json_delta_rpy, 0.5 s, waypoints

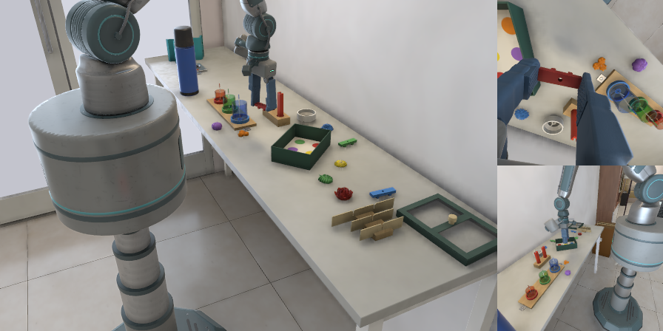R 461 220 140, -4 7 -100, -42 90 8, 56. Base. Camera 35 -1042 685, 25 82 -51, 95 -32 -4

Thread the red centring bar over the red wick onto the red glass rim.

{"arm": {"position": {"x": -11.9, "y": 140.3, "z": 13.5}, "rotation": {"roll": 0.7, "pitch": -0.5, "yaw": -8.6}, "grip": 0.55}, "base": {"forward": 0.0, "left": -0.1, "turn_left": 0.0}}
